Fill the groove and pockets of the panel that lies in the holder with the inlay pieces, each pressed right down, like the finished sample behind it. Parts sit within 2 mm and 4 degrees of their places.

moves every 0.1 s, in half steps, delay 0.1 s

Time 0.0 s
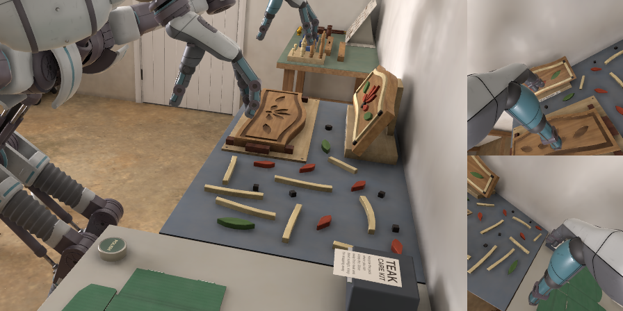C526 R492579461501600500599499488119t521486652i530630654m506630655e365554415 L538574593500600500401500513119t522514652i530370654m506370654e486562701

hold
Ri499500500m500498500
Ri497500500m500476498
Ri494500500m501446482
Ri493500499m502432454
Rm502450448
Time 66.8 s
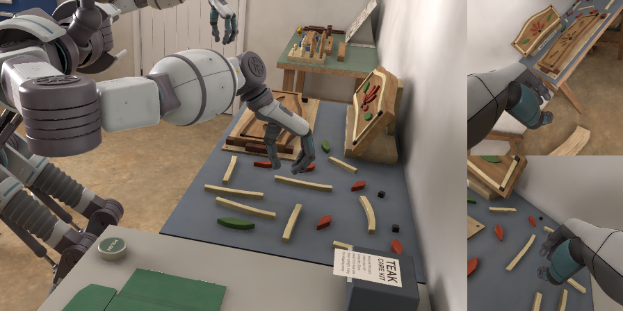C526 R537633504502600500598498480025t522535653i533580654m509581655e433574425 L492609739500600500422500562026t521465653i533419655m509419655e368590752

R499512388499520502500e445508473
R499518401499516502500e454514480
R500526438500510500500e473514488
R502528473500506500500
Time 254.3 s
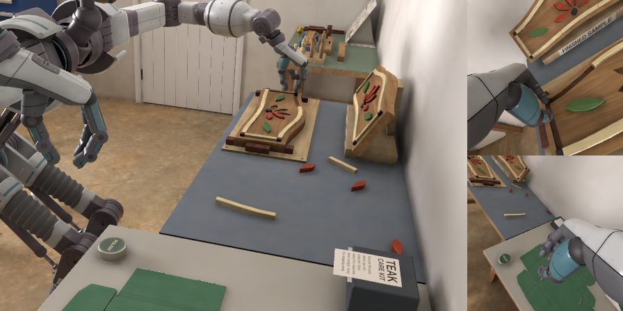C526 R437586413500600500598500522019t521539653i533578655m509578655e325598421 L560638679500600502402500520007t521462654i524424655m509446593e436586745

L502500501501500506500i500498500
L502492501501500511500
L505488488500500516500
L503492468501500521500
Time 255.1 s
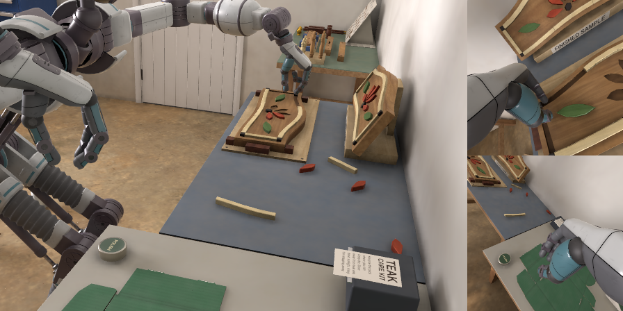C526 R438586413500600500598500522019t521539653i533578655m509578655e325598421 L559638674485599502403485520008t521462654i524422655m509446593e445585741

L502500510
L504498511
L502502510
hold
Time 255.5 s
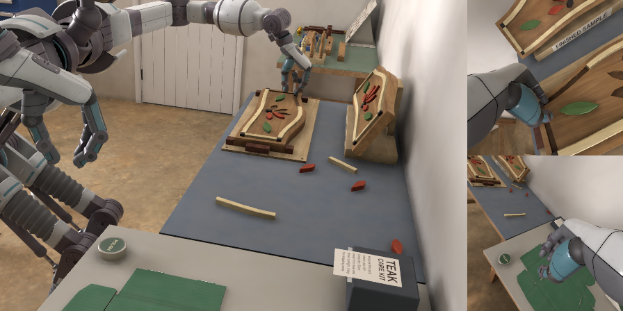C526 R437586413500600500598500522019t521539653i533578655m509578655e325598421 L560639676485599502403485520008t521462654i524423655m509446593e445584741

hold
hold
hold
hold
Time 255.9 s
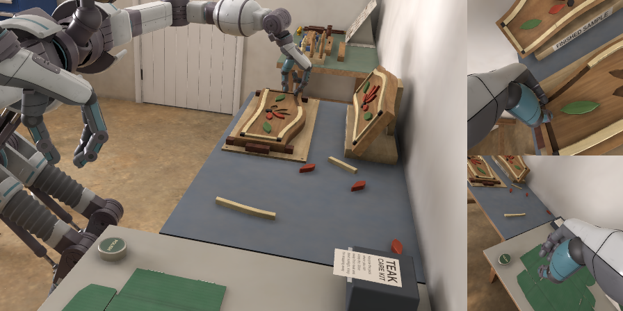C526 R437586413500600500598500522019t521539653i533578655m509578655e325598421 L560639677485599502403485520008t521462654i524423655m509446593e444584741

L498498496
L498494490
L498482490
L499470494
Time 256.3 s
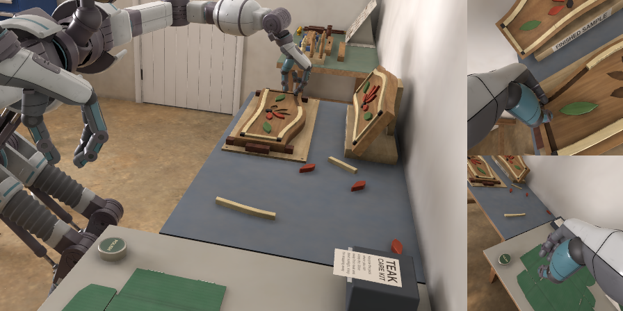C526 R437586413500600500598500522019t521539653i533578655m509578655e325598421 L560638675485599502403485520008t521462654i524423655m509446593e445584741

L500478497
L500492497
hold
hold
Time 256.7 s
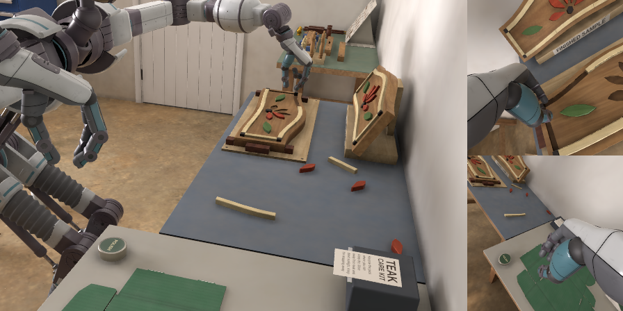C526 R437586413500600500598500522019t521539653i533578655m509578655e325598421 L559634675485599502403485520008t521462654i524423655m509446593e445583741

L500484500
L500470500
L500476500
L500492500
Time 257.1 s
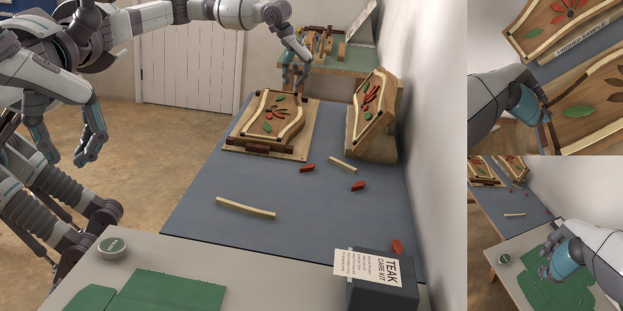C526 R437586413500600500598500522019t521539653i533578655m509578655e325598421 L559630675485599502403485520008t521462654i524423655m509446593e445583741

hold
hold
Lt500501500i500497501m500500501
Lt500512502i500484503m499499511
Lt500530503i504466503m497482542
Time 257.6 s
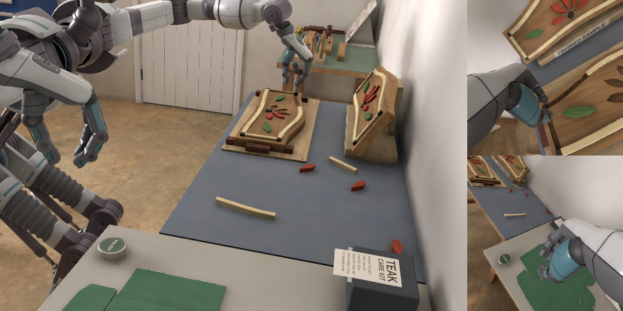C526 R437586413500600500598500522019t521539653i533578655m509578655e325598421 L559630675485599502403485520009t521463654i524421655m509446594e445583741

Lt500542500i508458499m499455556
Lt501540496i508465496m501428547
Li507479496m502447522
Lm502468503
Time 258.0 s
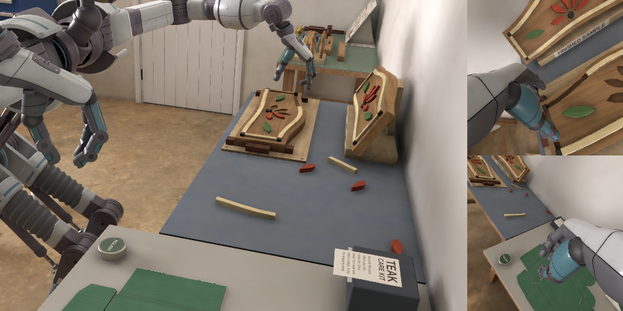C526 R437586413500600500598500522019t521539653i533578655m509578655e325598421 L559630675485599502403485520102t521506654i531376655m508392654e445583741

Lm501487499
hold
hold
Lm500498500
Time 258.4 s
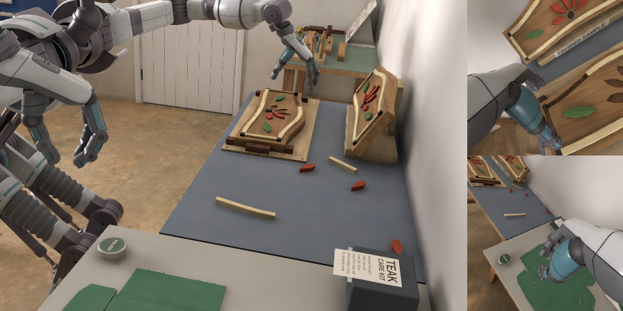C526 R437586413500600500598500522019t521539653i533578655m509578655e325598421 L559630675485599502403485520119t522513652i534370654m509371654e445583741

R506504505t500497501i500503500m500503500 L496498505t499492501i500506501m500505500
R514510514500496500500 L490496510500502500500t499488501i500509501m500508500
R530520533500492500500i500502500 L477494522498504499500t499486501i500511500m500512500
R551534552500486500500 L462490536500506497500t500488500i500510500m500511500
R566544567500480500500 L449484549500508497500t500489500i500510500m500511500
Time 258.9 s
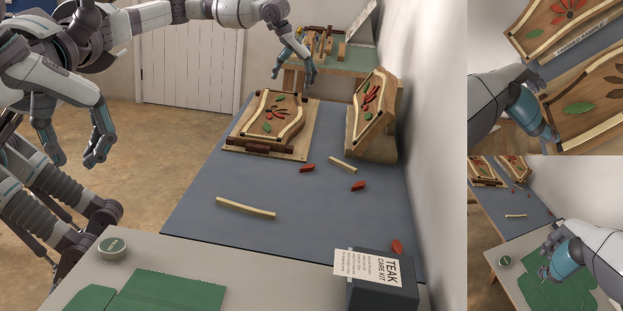C526 R441588417500600500597500525024t521536654i534580655m509580655e326597421 L557629677485599502403485522103t521502653i534380655m509378654e442583742

R574552577500476500500e538488482 L443482554500510497500t500489500i500511500m500511500
R577554579501472498500e548490480 L440482557500510497500t500489500i500511500m500511500
R579554580501470498500e556488479 L440482557498512499500t500488500i500511500m500511500e423504525
R580554582500468497500e565482478 L440480557498512499500t500489500i500511500m500511500
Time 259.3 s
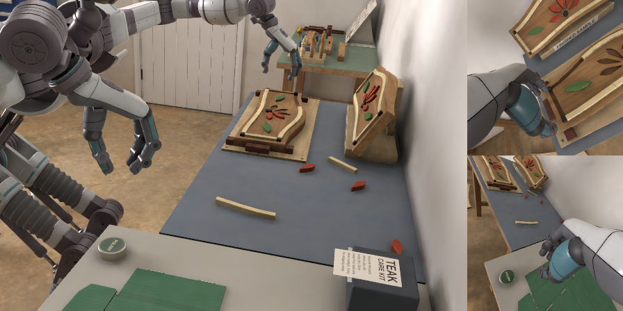C526 R456599433499600500591501541024t521536654i533580655m509581655e334594417 L545626688489599503405488528076t521489653i534393655m509392654e427586748

R580554582500468497500e573478477 L439482556497514497500t500491500i500511500m500512500
R580558582501468498500e580480478 L439484559497514497500t500492500i500511500m500512500
R580556582501466498500 L439482559498514496500t500492500i500511500m500512500
R579554580501466498500 L440482557498514496500t500492500i500512500m500511500
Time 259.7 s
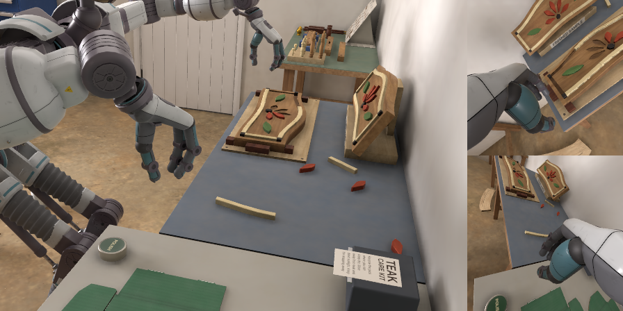C526 R473611451500600500579500562024t521536654i533580655m509581655e350590412 L532622701492600503408491538050t521477653i534406655m509406654e410587753

R579554580501468498500 L440482557498514499500t500491500i500505500m500505500
R580556582501470498500 L440482557498514499500t500498500i500505500m500505500e438518506
R582556580500472497500 L442482558497514497500t500497500m500503500e438520503
R576556575500474497500 L441482560497514497500t500501500i500501500m500501500e439518502
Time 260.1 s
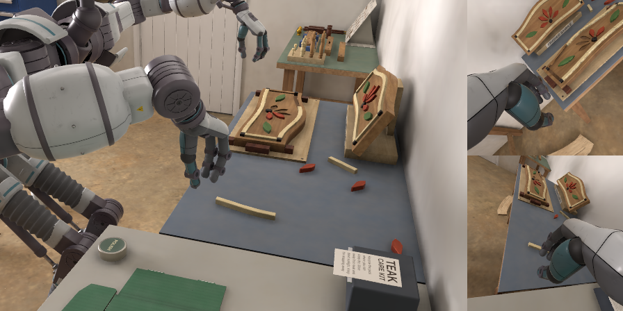C526 R490623468500600500561500579024t521536654i533580655m509581655e373586410 L519618713496600503412495548032t521468653i534416655m509416654e394590754

R566560567501478498500 L439480559497512497500t501495499i500503499m500501499e443514500
R547556549501486498500e569496507 L437480557498512499500t500498500i500501500m500501500e449518497
R525546526500492497500 L440480557498512499500t500498500i500502500e454518496
R509526508 L442482555498510499500t500497500i500502500m500502500e460514495
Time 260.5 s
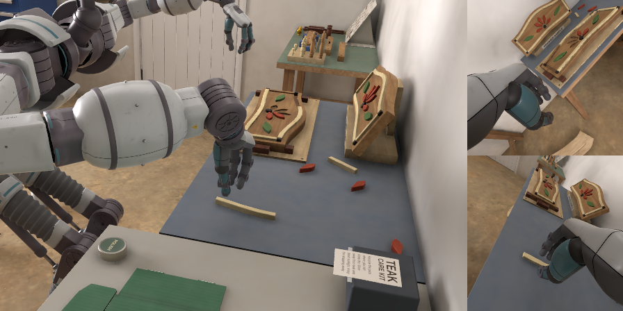C526 R504636483500600500548500588024t521536654i533580655m509581655e394585411 L506614726499600501417498556027t522466653i534419654m509418654e381594754

R500512500 L444484552498508499500t500501500i500499500m500499500e465514495
L456486541497506500500t500499500i500499500m500500501
L472492528499504502500t500501500m500499500
L487496515
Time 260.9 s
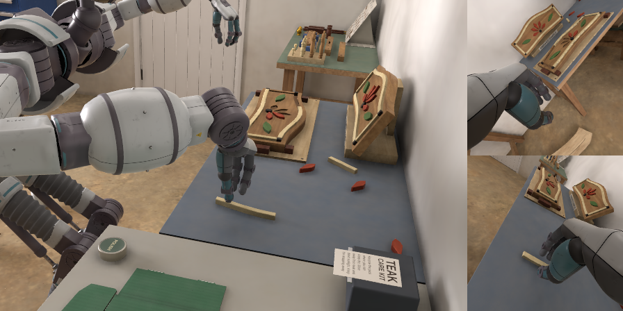C526 R505639484501600500546500589024t521536654i533580655m509581655e395586411 L494610736501600500421501562026t521465653i534419655m509418654e372598753

hold
hold
hold
hold
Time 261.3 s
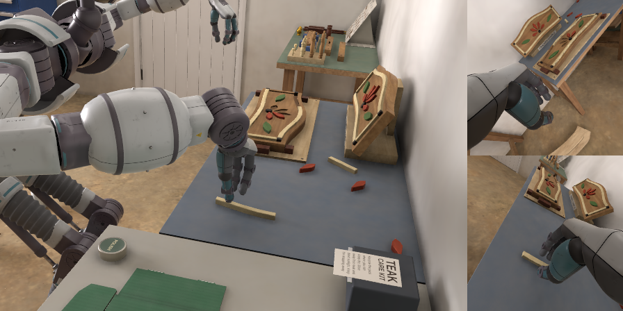C526 R505639484501600500547499589024t521536654i533580655m509581655e395586411 L493609738500600500422500562026t522465653i534419655m509418654e371598753

R500514516502500501500
R500528528t500502500i500498500m500498500
R501536524
R501536511
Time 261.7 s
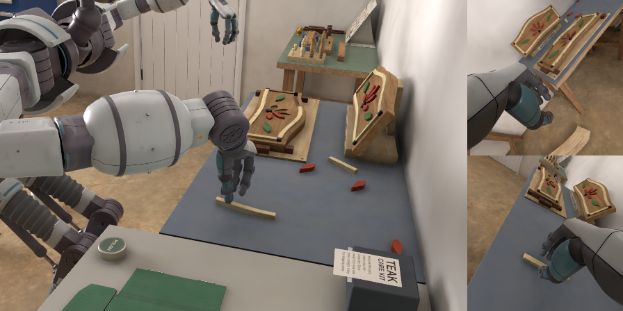C526 R505642487500600501547499589024t521536654i533580655m509580655e396586411 L492609738500600500422500562026t522465653i534419655m509418654e371598753

R500532503
R500524500
R500512500
hold
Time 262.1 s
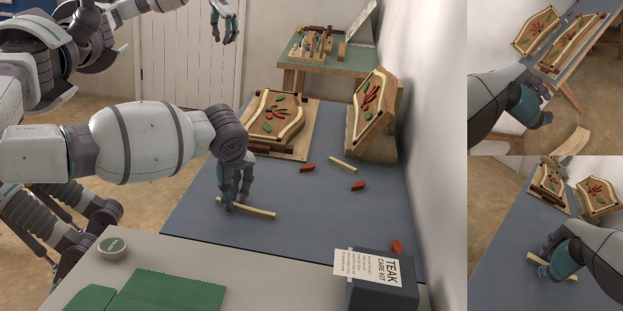C526 R505649488500600501546499589020t521538654i533578655m509579655e397588411 L493609738500600500422500562026t522465653i534419655m509418654e371598753

hold
Rt500503500i500498500m500497500 L500500500
Rt500506500i500494500m500494500
hold
Rt500508500i500494500m500494500
